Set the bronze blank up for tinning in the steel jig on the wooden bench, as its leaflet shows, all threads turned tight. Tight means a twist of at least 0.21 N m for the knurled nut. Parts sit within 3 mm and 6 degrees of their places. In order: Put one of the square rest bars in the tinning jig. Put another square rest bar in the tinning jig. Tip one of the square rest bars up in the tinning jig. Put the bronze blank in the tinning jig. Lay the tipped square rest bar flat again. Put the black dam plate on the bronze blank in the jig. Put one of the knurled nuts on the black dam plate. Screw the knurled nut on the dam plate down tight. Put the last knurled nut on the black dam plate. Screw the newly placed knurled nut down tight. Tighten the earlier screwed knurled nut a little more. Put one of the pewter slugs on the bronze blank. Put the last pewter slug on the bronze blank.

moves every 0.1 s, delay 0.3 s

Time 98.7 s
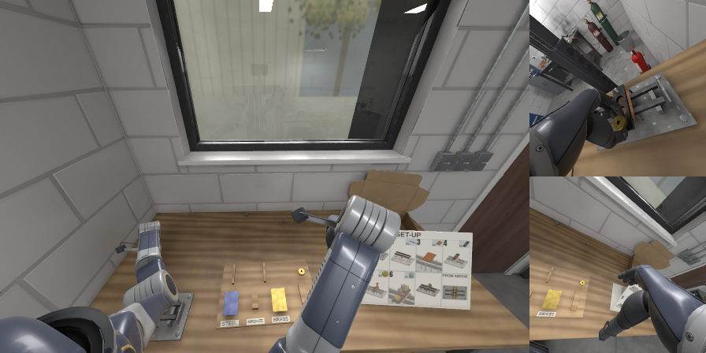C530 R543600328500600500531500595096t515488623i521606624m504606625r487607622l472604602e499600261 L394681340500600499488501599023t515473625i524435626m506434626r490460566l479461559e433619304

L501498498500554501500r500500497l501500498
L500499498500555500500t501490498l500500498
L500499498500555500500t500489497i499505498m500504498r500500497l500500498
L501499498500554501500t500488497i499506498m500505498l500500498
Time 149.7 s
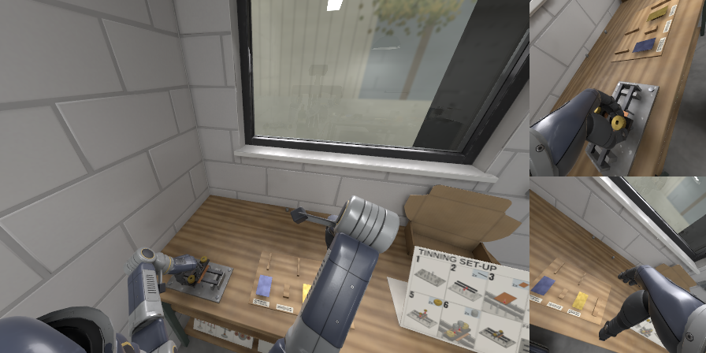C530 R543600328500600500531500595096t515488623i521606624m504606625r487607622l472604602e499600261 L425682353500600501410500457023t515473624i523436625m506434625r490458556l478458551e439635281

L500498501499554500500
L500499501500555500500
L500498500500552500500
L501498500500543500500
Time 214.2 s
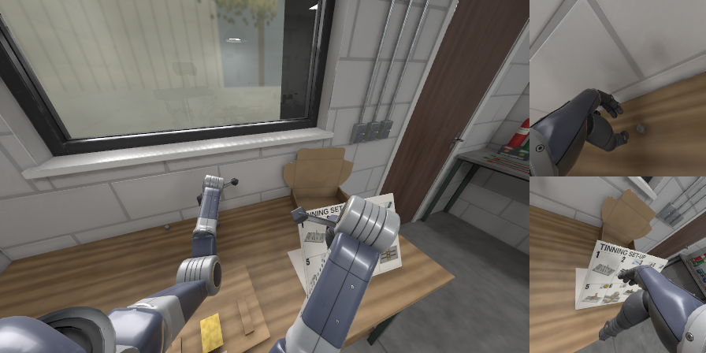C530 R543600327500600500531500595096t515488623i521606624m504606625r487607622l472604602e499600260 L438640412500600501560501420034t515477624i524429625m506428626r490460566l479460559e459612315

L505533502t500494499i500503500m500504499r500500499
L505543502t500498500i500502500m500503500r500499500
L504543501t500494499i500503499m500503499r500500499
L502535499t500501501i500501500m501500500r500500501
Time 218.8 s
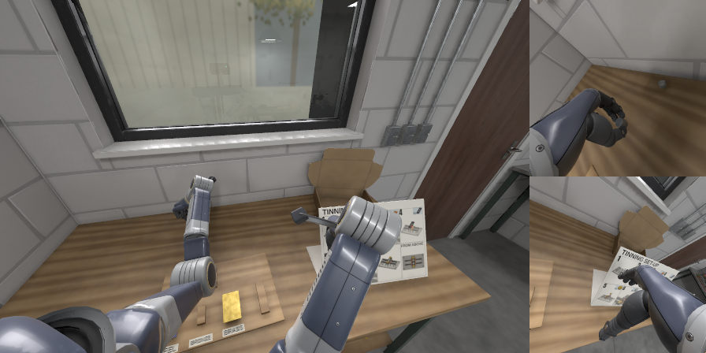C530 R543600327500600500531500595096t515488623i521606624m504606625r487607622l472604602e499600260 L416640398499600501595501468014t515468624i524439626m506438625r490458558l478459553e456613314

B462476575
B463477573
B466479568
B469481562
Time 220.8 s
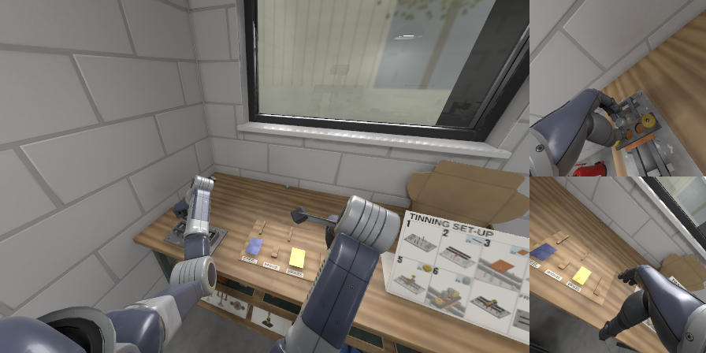C530 R543600327500600500531500595096t515488623i521606624m504606625r487607622l472604602e499600261 L416640398499600501595502468014t515468624i524439626m506438625r490458558l478459553e455612314

L510515506
L510518506
L506516503
L503509500
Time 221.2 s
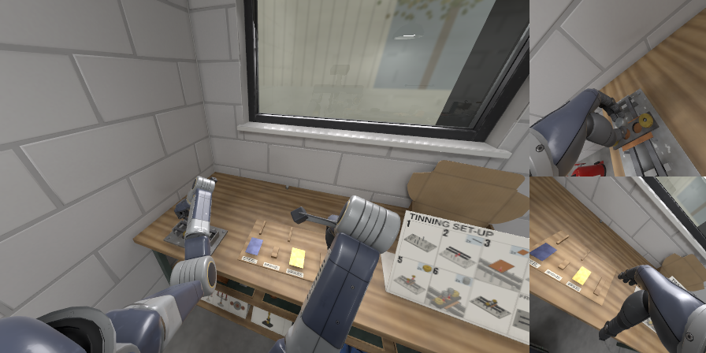C530 R543600327500600500531500595096t515488623i521606624m504606625r487607622l472604602e499600261 L418644400499600501595502468014t515468624i524439626m506438625r490458558l478459553e456612315

hold
hold
hold
hold
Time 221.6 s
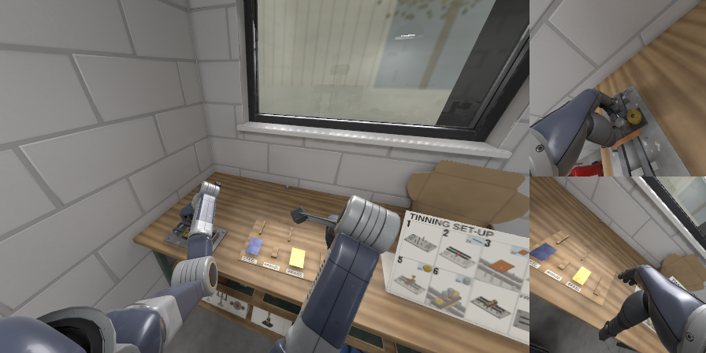C530 R543600327500600500531500595096t515488623i521606624m504606625r487607622l472604602e499600261 L420649401498600501595502468014t515468624i524439626m506438625r490458558l478459553e456612314

hold
L500503499
L500506499500500499500
L500506499
L501505499
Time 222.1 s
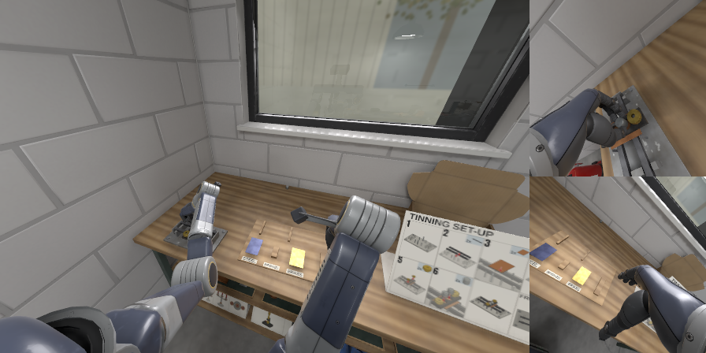C530 R543600327500600500531500595096t515488623i521606624m504606625r487607622l472604602e499600261 L419649401499600501595502468014t515468624i524439626m506438625r490458558l478459553e456612314

hold
L501500498
hold
hold
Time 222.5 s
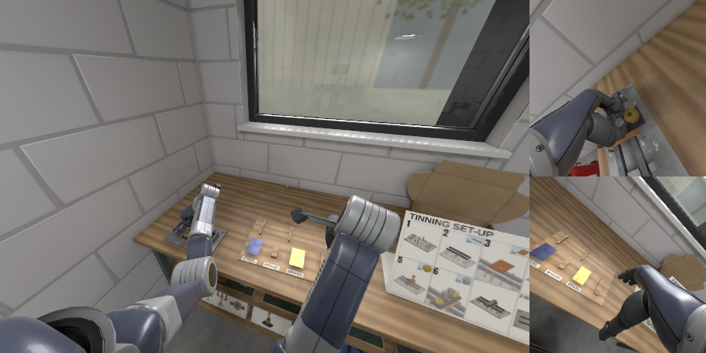C530 R543600327500600500531500595096t515488623i521606624m504606625r487607622l472604602e499600261 L420652401499600500595501468014t515468624i524439626m506438625r490458558l478459553e456612314

hold
hold
hold
L500498498
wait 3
Lt501496499i499503499m500501500
Lt499500500i500501500m500501500
L501498499t500502500i500498500m500498500
Lt500503500i500497500m500497500
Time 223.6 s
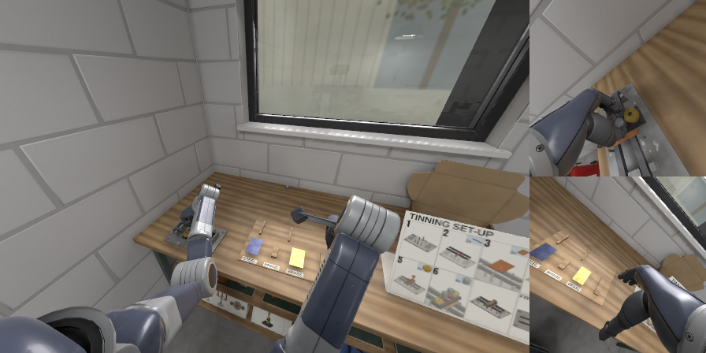C530 R543600327500600500531500595096t515488623i521606624m504606625r487607622l472604602e499600261 L419652401499600500595501468015t515468624i524439626m506438625r490458558l478459553e456613314

Lt500503500i500496500m500496500
Lt500505500i500493500m500495500r500500502l500500501
Lr500501504
Ll501503503
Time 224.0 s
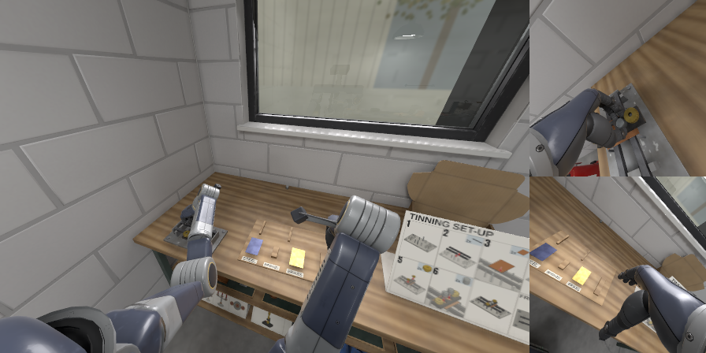C530 R543600327500600500531500595096t515488623i521606624m504606625r487607622l472604602e499600261 L419652401499600500595501468021t515471624i524436626m506435625r490458558l478459553e456613314

Lr500500504l501502504
Lr499499503l500501503
Lr500500502l500500502
Lr500500502l500500502
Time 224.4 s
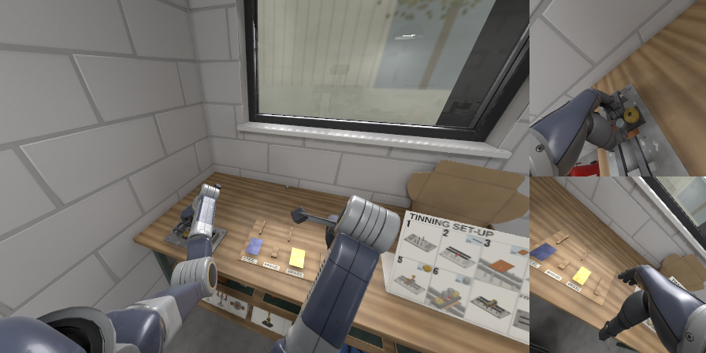C530 R543600327500600500531500595096t515488623i521606624m504606625r487607622l472604602e499600261 L419652401499600500595501468029t515475624i524431626m506431625r490459562l479461556e456613314

L500491498
L499478497500500501500r500500502l500500502
L491471489500502502500r500501501
L478474477501504504500
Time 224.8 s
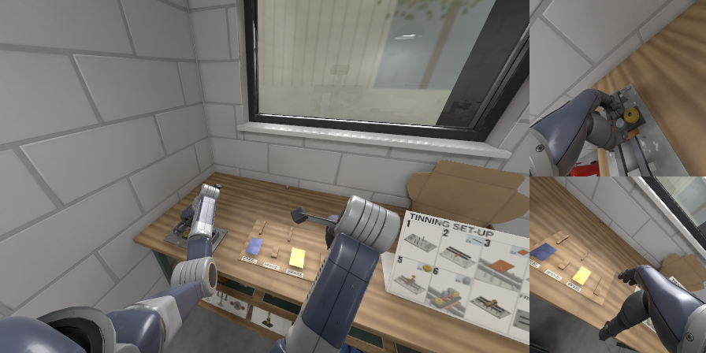C530 R543600327500600500531500595096t515488623i521606624m504606625r487607622l472604602e499600261 L419651401499600500595501468029t515475624i524431626m506431625r490459565l479461558e456612314

L467484467502505506500
L463493463503506507500
L462498462503506507500
L465499465502506507500
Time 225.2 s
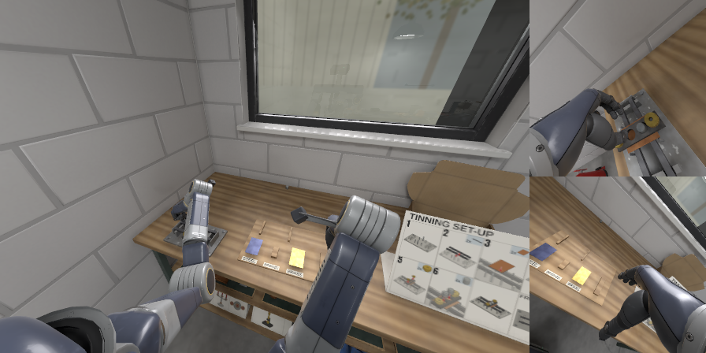C530 R543600327500600500531500595096t515488623i521606624m504606625r487607622l472604602e499600261 L410640393494600503593507463029t515475624i524431626m506431625r490460566l478461559e453619309

L472499472502505506500
L482499481502503504500
L491499489
L497499495
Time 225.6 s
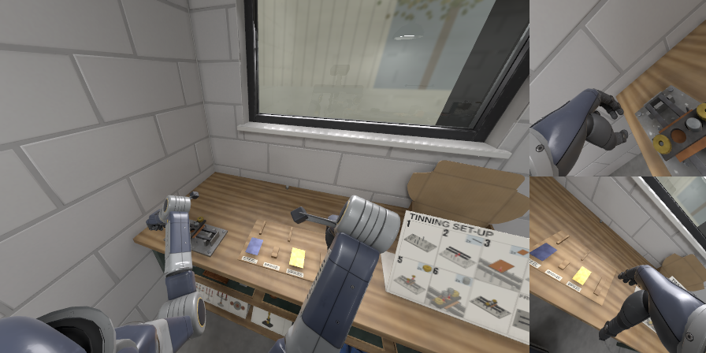C530 R543600328500600500531500595096t515488623i521606624m504606625r487607622l472604602e499600261 L395640379484598508588517455029t515475624i524431626m506431625r490460566l478461559e450629296

hold
hold
hold
B501501497
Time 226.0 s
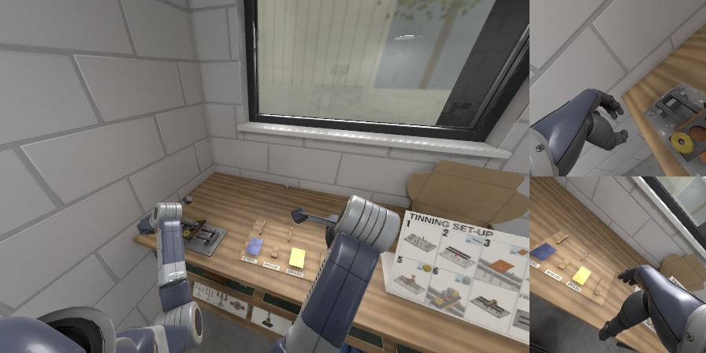C530 R543600328500600500531500595096t515488623i521606624m504606625r487607622l472604602e499600261 L392640376483598508587519455029t515475624i524431626m506431625r490460566l478461559e449630294

B504505490
B509510478
B515516467
B519521457
B523524447
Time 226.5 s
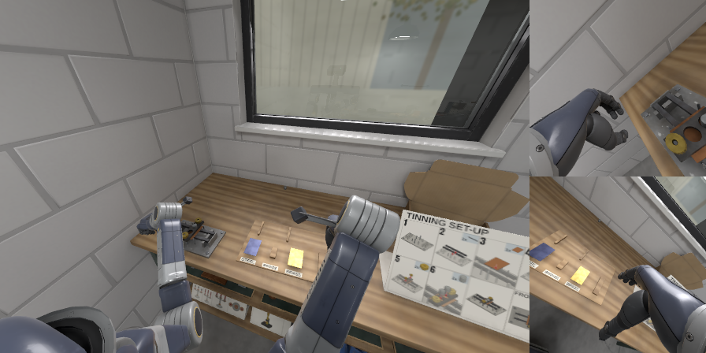C530 R543600328500600500531500595096t515488623i521606624m504606625r487607622l472604602e499600262 L392640377483598509587519455029t515475624i524431626m506431625r490460566l478461559e449630295

B527527439
B530530433
B532532428
B534533425
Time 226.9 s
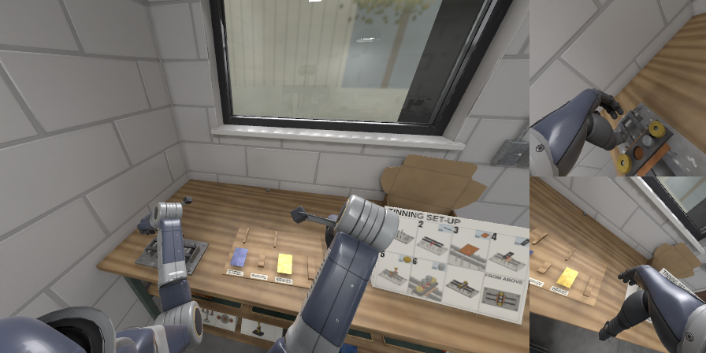C530 R543600328500600500531500595096t515488623i521606624m504606625r487607622l472604602e500600262 L392640377483598508587519455029t515475624i524431626m506431625r490460566l478461559e450630295

B534534424
B534534424
B533533426
B531531431
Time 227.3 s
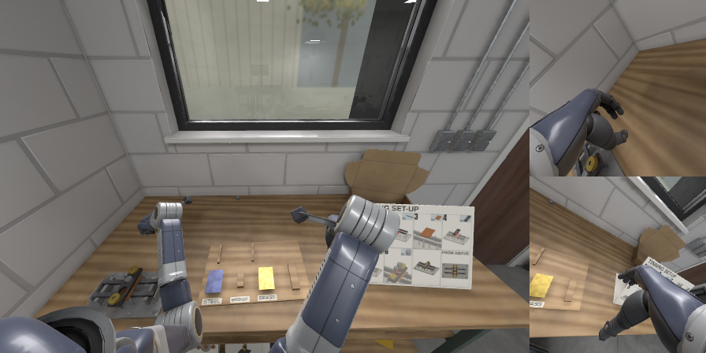C530 R543600328500600500531500595096t515488623i521606624m504606625r487607622l472604602e499600261 L392640376483598508587519455029t515475624i524431626m506431625r490460566l478461559e450630294

B528528437
B525525443
B521522452
B516518462
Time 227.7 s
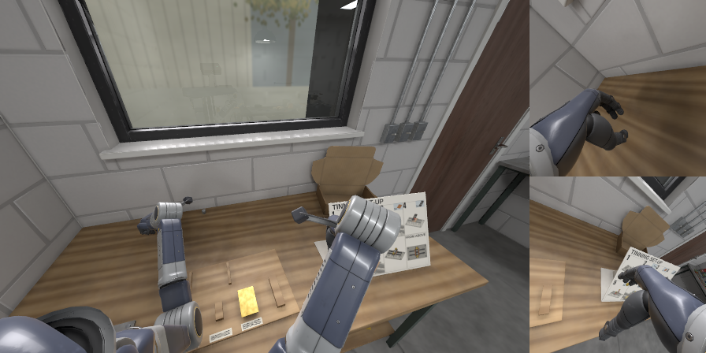C530 R544600327500600500531500595096t515488623i521606624m504606625r487607622l472604602e500600261 L392640376483598508587519455029t515475624i524431626m506431625r490460566l478461559e450630293

B511513473
B507507484
hold
hold
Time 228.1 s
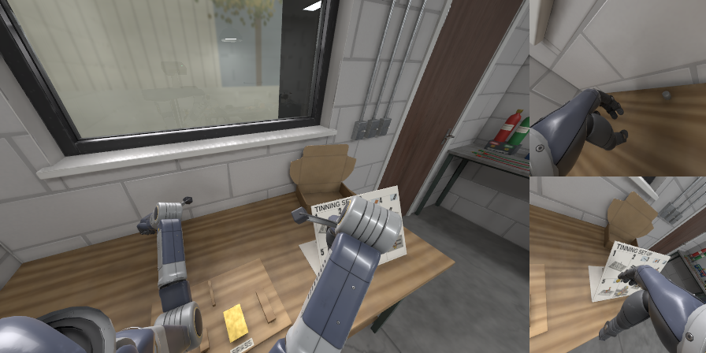C530 R544600327500600500531500595096t515488623i521606624m504606625r487607622l472604602e499600259 L392640376483598508587519455029t515475624i524431626m506431625r490460566l478461559e449630292

hold
hold
hold
hold
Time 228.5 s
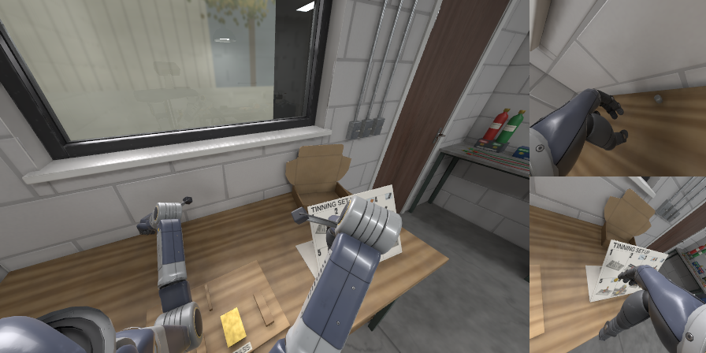C530 R543600327500600500531500595096t515488623i521606624m504606625r487607622l472604602e499600261 L392640376483598508587519455029t515475624i524431626m506431625r490460566l478461559e449630294

hold
hold
hold
hold
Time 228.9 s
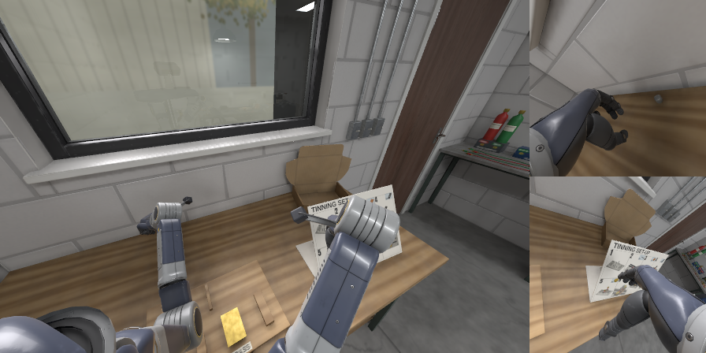C530 R543600328500600500531500595096t515488623i521606624m504606625r487607622l472604602e499600261 L392640376483598508587519455029t515475624i524431626m506431625r490460566l478461559e450630294

L499506512500499500500
L497513525501498501500
L496517533501497502500
L495519536501497502500
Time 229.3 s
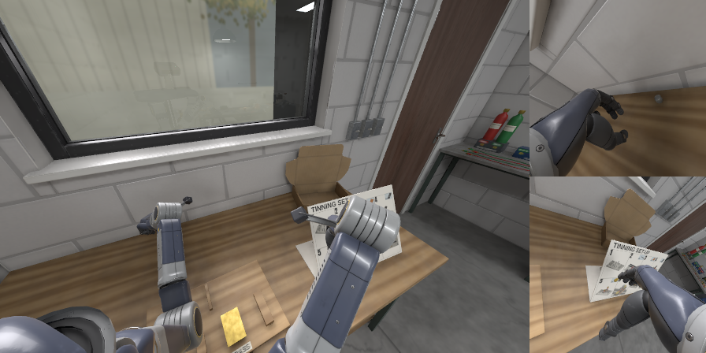C530 R543600328500600500531500595096t515488623i521606624m504606625r487607622l472604602e499600261 L392641379483598508588519455029t515475624i524431626m506431625r490460566l478461559e449629296

L495519537501497501500
L496519535502497501500
L496519530
L495520523501499501500
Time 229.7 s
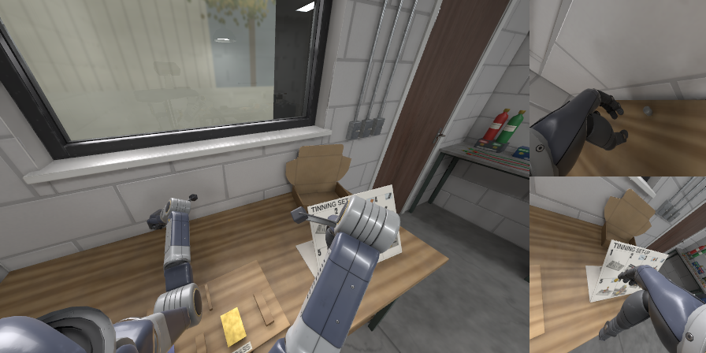C530 R543600328500600500531500595096t515488623i521606624m504606625r487607622l472604602e499600261 L389650394481598508589521460029t515475624i524431626m506431625r490460566l478461559e447622305

L496518514
L498516507
L499514502
L500511499
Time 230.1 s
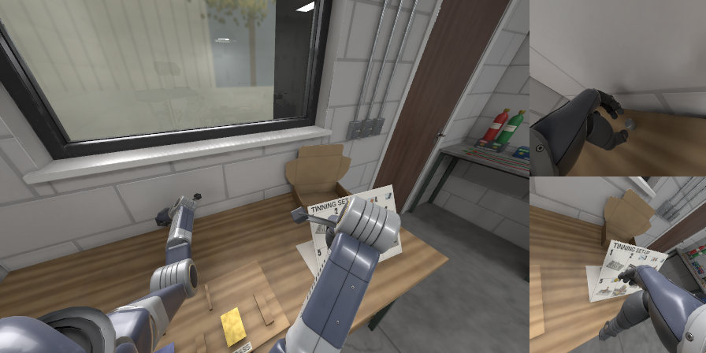C530 R543600327500600500531500595096t515488623i521606624m504606625r487607622l472604602e499600261 L387659405480598508590522462029t515475624i524431626m506431625r490460566l478461559e443612314

L501505498
hold
hold
hold
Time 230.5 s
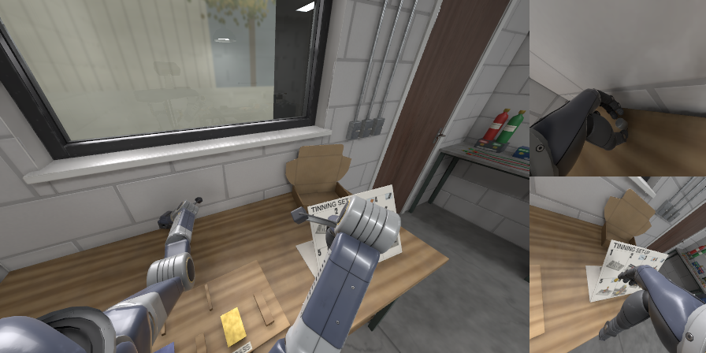C530 R543600327500600500531500595096t515488623i521606624m504606625r487607622l472604602e499600261 L387665406479597509590522462029t515475624i524431626m506431625r490460566l478461559e442610315

Lt500495500i500507499m500504500
hold
Li500506500
Lt500496500i500504500m500504500
Lt500496500i500504500m500504500
Lt500496500i500505500m500504500
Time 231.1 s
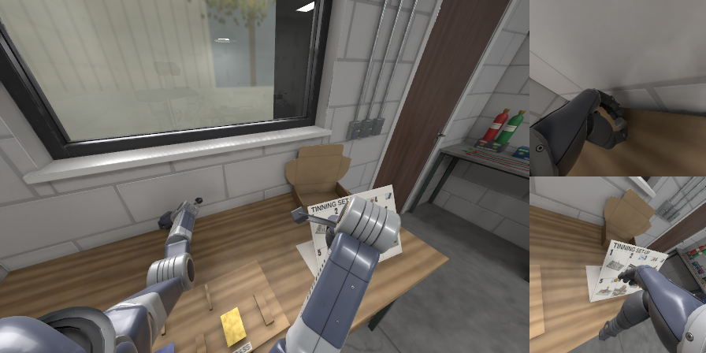C530 R543600327500600500531500595096t515488623i521606624m504606625r487607622l472604602e499600261 L387665406479597509590522462022t515472624i524436625m506434625r490460566l478461559e442610315

Lt500499500i499501500m501500500
Lt501494498i499502499m500501499r500500499l501500499
Lt501492498i499502499m500502499r500500497l501500497
Lt501491498i499505499m499504499
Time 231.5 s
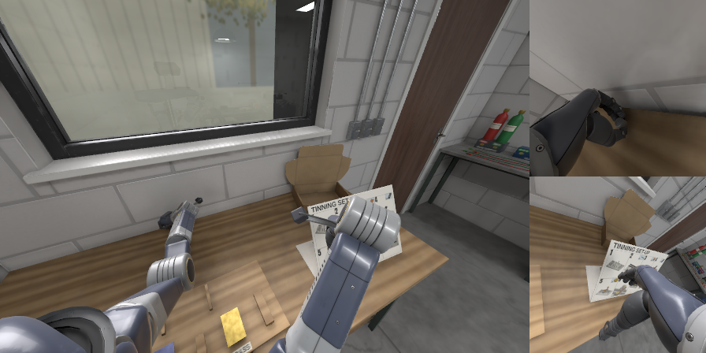C530 R543600327500600500531500595096t515488623i521606624m504606625r487607622l472604602e499600261 L387665406479597509590522462016t515469625i524440626m506437625r490460566l478461559e442610315

L500491499r500500497
L500478499t500493498r500500497l500500498
L501463498l500500498
L501452495r500500497l500500498
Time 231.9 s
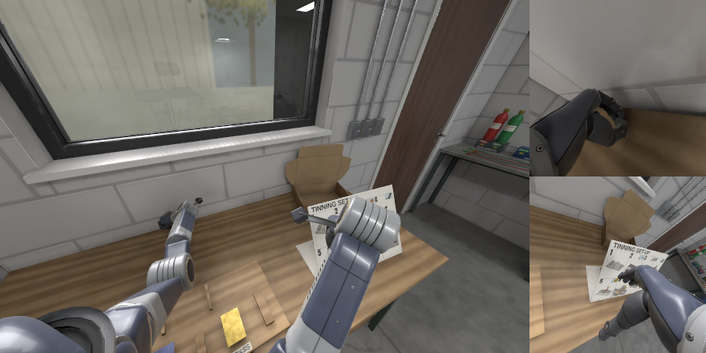C530 R543600327500600500531500595096t515488623i521606624m504606625r487607622l472604602e499600261 L387664406479598508590522462015t515468625i524440626m506437625r490460563l479461557e442610315

L501453485499499498500l500499498
L502465469498497495500
L503480458497496493500r500499498l500499498
L503491454497496492500
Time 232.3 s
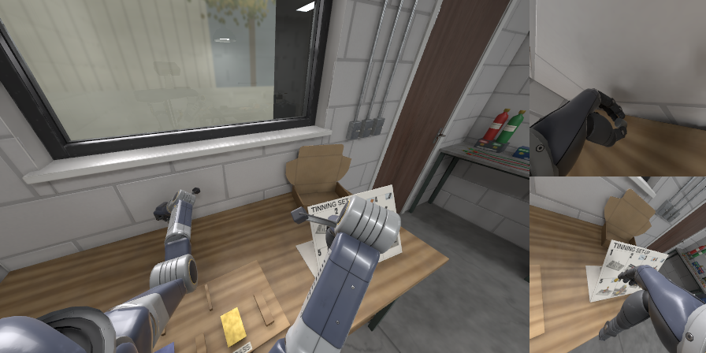C530 R543600327500600500531500595096t515488623i521606624m504606625r487607622l472604602e499600261 L387645403481598508590521462015t515468624i524440626m506438625r490460560l479460554e444612313

L502498460497496493500
L501500472498497495500r499498499l500499499
L501500485
L501500493499500499500
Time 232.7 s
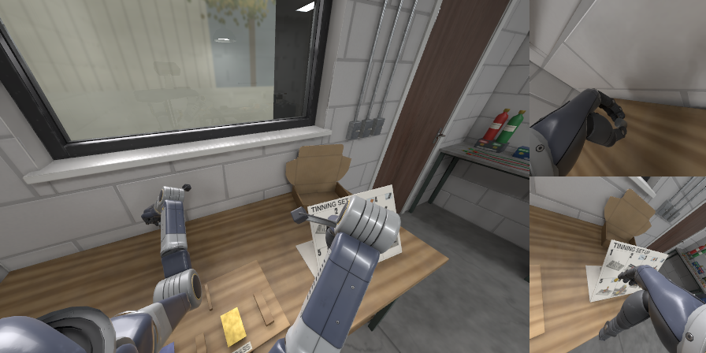C530 R543600327500600500531500595096t515488623i521606624m504606625r487607622l472604602e499600261 L388640386491599504594510467015t515468624i524440626m506438625r491459558l479459552e447620307

hold
hold
L500498499
B499498503
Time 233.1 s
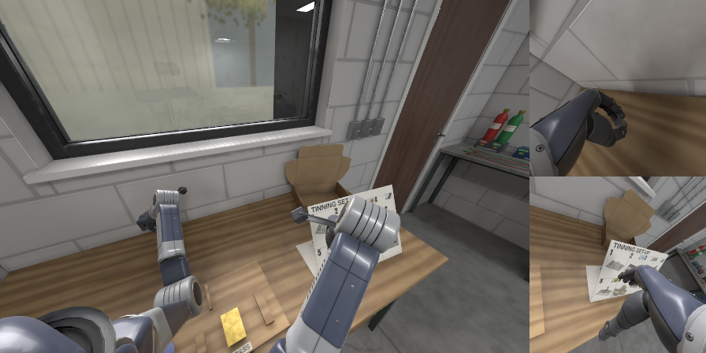C530 R543600328500600500531500595096t515488623i521606624m504606625r487607622l472604602e499600261 L389641382493600503594507467015t515468624i524440626m506438625r490458557l478459552e447622305

B498493511
B496486522
B494478534
B493471545
B492465554
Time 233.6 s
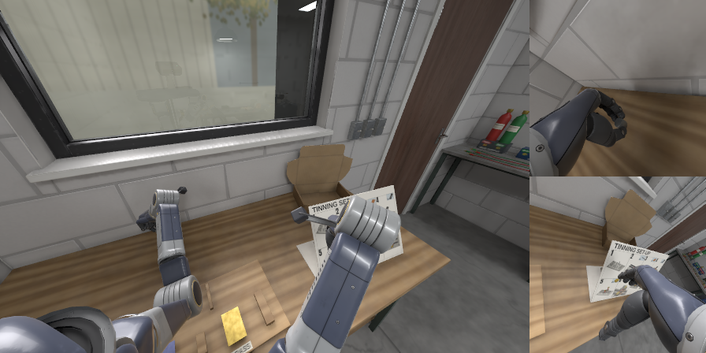C530 R544600327500600500531500595096t515488623i521606624m504606625r487607622l472604602e500600260 L389641382493600502594507467015t515468624i524440626m506438625r490458557l478459552e448622303

B490460562
B489456568
B489453573
B490451575
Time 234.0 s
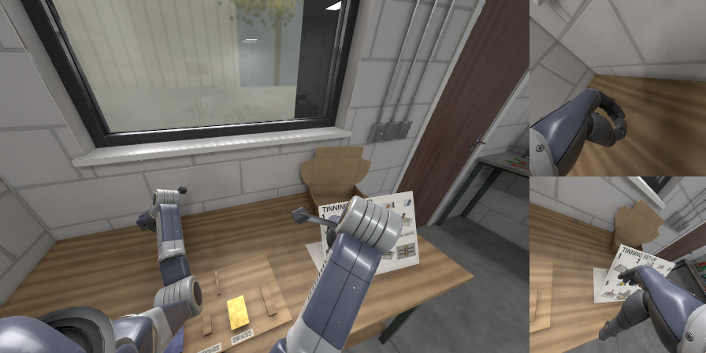C530 R544600327500600500531500595096t515488623i521606624m504606625r487607622l472604602e501600259 L389640382493600503594507467015t515468624i524440626m506438625r490458557l478459552e447622302

B490451576
B489452574
B489455571
B490458566
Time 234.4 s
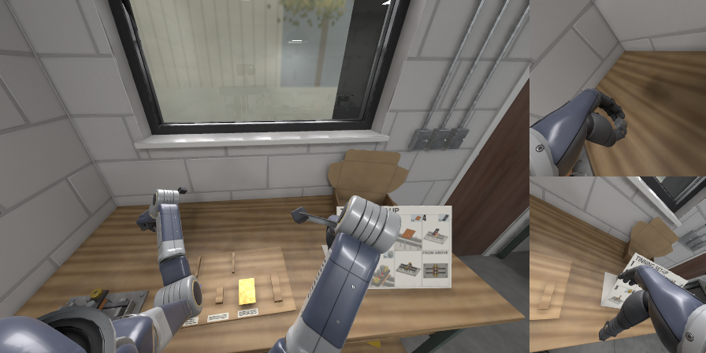C530 R544600328500600500531500595096t515488623i521606624m504606625r487607622l472604602e501600260 L389640382493600503594507467015t515468624i524440626m506438625r490458557l478459552e447622303

B491462559
B492468550
B494474540
B495481529
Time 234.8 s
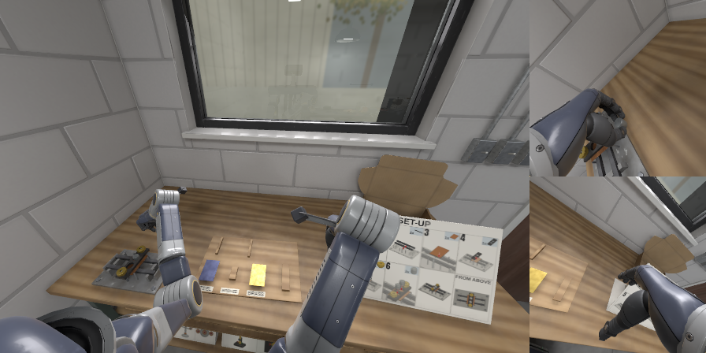C530 R543600328500600500531500595096t515488623i521606624m504606625r487607622l472604602e500600260 L388640382493600503594507467015t515468624i524440626m506438625r490458557l478459552e447622304

B497489518
hold
hold
hold
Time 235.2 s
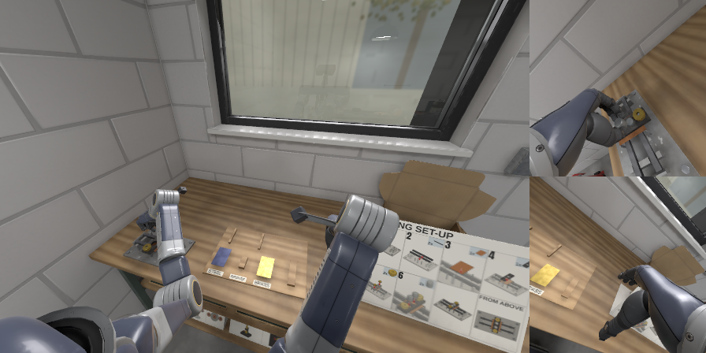C530 R543600328500600500531500595096t515488623i521606624m504606625r487607622l472604602e498600261 L388640382493600503594507467015t515468624i524440626m506438625r490458557l478459552e446622306

hold
hold
hold
hold
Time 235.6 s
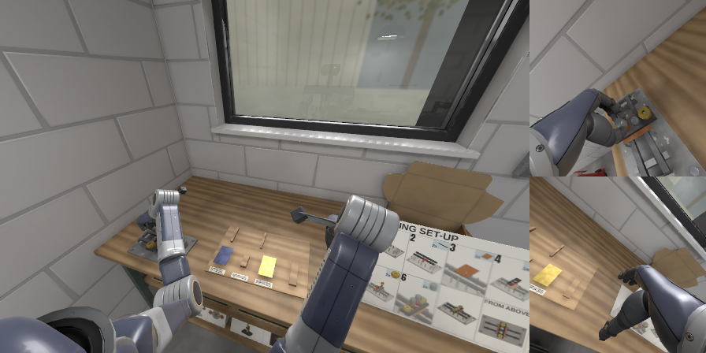C530 R543600328500600500531500595096t515488623i521606624m504606625r487607622l472604602e500600260 L388641382493600502594507467015t515468624i524440626m506438625r490458557l478459552e447622305

hold
hold
hold
L494508494
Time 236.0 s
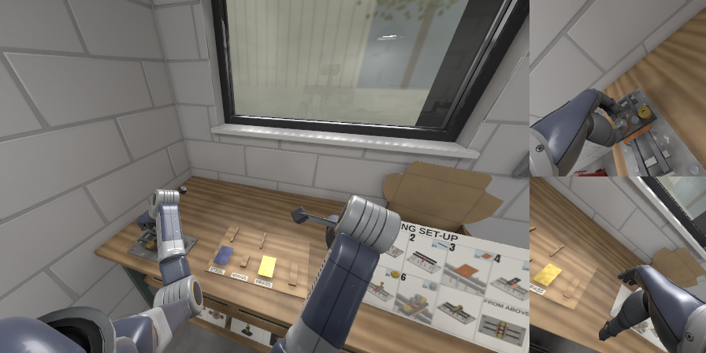C530 R543600328500600500531500595096t515488623i521606624m504606625r487607622l472604602e499600261 L388640382493600503594507467015t515468624i524440626m506438625r490458557l478459552e447622305

L489517491
L491519492
L496515496
L499509498
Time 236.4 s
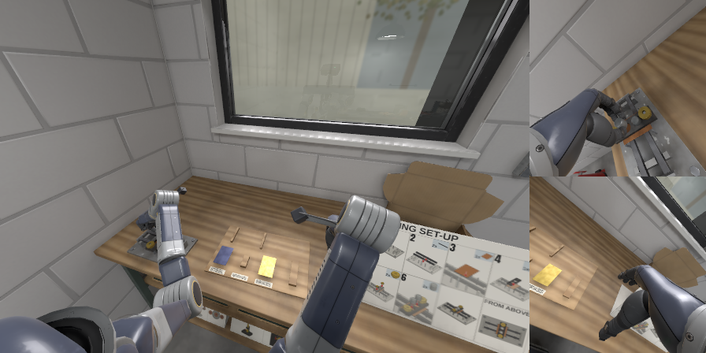C530 R543600327500600500531500595096t515488623i521606624m504606625r487607622l472604602e499600261 L387642381493600503594507467015t515468624i524440626m506438625r490458557l478459552e447622304

hold
hold
hold
L501504499
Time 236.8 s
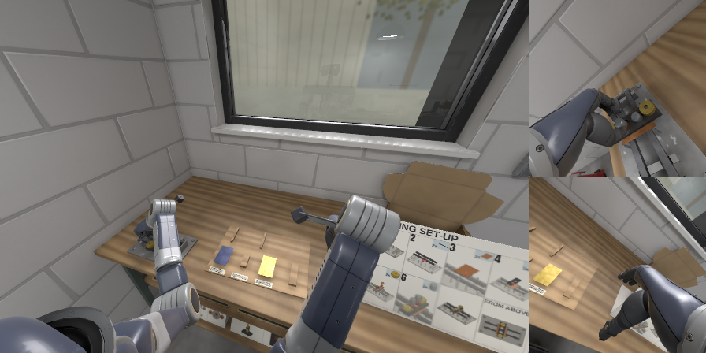C530 R543600328500600500531500595096t515488623i521606624m504606625r487607622l472604602e499600261 L384649379493600502594507467015t515468624i524440626m506438625r490458557l478459552e446624302

L501508499
L500506498
hold
L501499499
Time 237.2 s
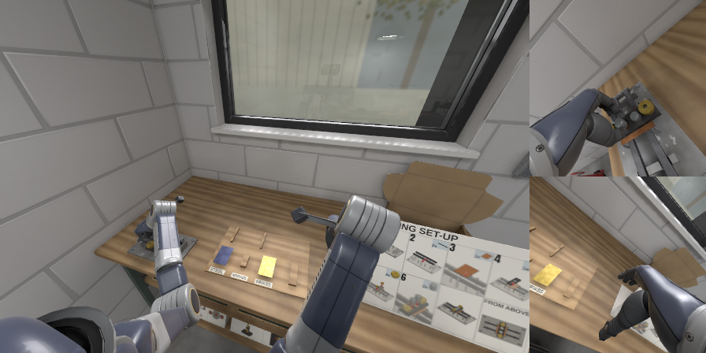C530 R543600328500600500531500595096t515488623i521606624m504606625r487607622l472604602e499600261 L385651380493600503594507467015t515468624i524440626m506438625r490458557l478459552e446625301

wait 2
Lt500493498m500504498
Lt500497499i500502499m500502499
Lt501500500i500499500m500500501
Lt500501500i500498500m500498500
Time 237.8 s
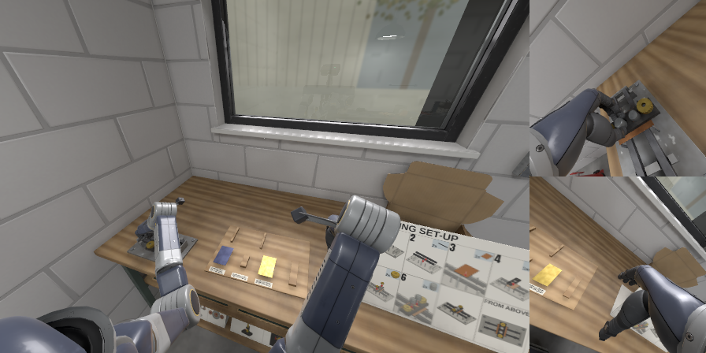C530 R543600328500600500531500595096t515488623i521606624m504606625r487607622l472604602e499600261 L384652380493600503594507468015t515468624i524440626m506438625r490458557l478459552e446625301

Lt500502500i500497500m500497500
Lt500504500i500496500m500496499
Lt500504500i500496500m500496500
Lt500502500i500495500m500498500r500501504l500500502
